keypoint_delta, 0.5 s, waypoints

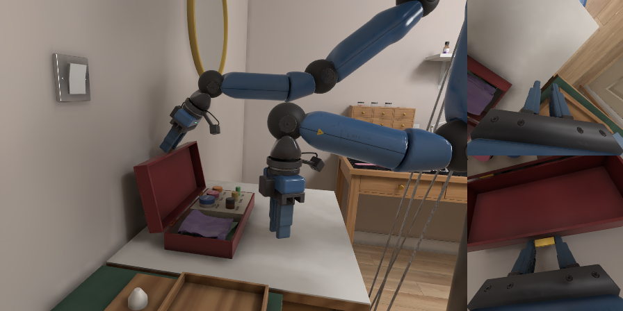R -188 171 900, -57 81 13, -21 0 -98, 40. L 104 283 591, 0 100 0, 30 0 -95, 21. Base. Camera 404, 1 21 98, 100 -3 0

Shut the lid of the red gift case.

R582497482485489494488489510 L500499500 B500500500
